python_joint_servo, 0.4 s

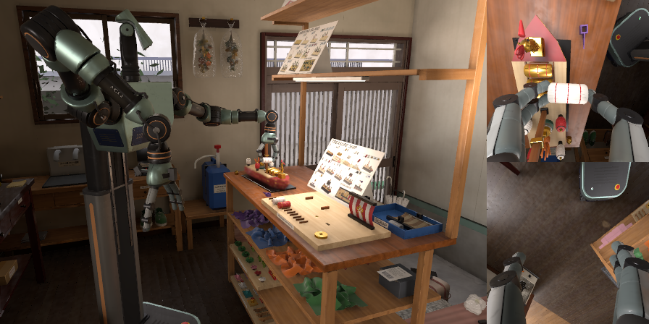R joints -28 137 122 116 -42 -58, 410 -360 243, 0 0 -100, 0 100 0, 126, tips 0 -75 146, 12 74 147, -12 74 147. L joints 9 70 68 71 -97 25, 386 658 168, -8 -8 -99, -70 -71 11, 51, tips 0 34 145, 12 -34 147, -12 -34 147. Torso joints 761. Base. Camera 920 -1077 593, -35 91 -24, 93 36 -1
right.servo_j([-0.490, 2.385, 2.124, 2.030, -0.741, -1.009])
right.gripper.move(0.126)
right.move_thumb(0.000, -0.075, 0.146)
right.move_index(0.012, 0.074, 0.147)
right.move_middle(-0.012, 0.074, 0.147)
left.servo_j([0.152, 1.228, 1.191, 1.244, -1.685, 0.436])
left.gripper.move(0.051)
left.move_thumb(0.000, 0.034, 0.145)
left.move_index(0.012, -0.034, 0.147)
left.move_middle(-0.012, -0.034, 0.147)
torso.move(0.761)
base.move(0.000, 0.000, 0.000)

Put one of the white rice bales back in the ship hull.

right.servo_j([-0.489, 2.382, 2.126, 2.026, -0.743, -1.006])
left.servo_j([0.362, 1.141, 0.933, 1.027, -1.629, 0.239])
left.gripper.move(0.037)
left.move_thumb(0.000, 0.024, 0.143)
left.move_index(0.012, -0.025, 0.146)
left.move_middle(-0.012, -0.025, 0.146)
